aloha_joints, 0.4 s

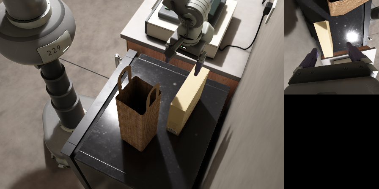R joints -21 52 -3 69 3 59 -86, 613 206 1213, 0 0 -100, -97 -24 0, 94. Torso joints 399. Camera 913 -298 1934, -37 38 -85, 71 70 1
[-0.364, 0.913, -0.046, 1.201, 0.044, 1.029, -1.499, 1.00, 0.399]

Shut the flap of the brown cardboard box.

done
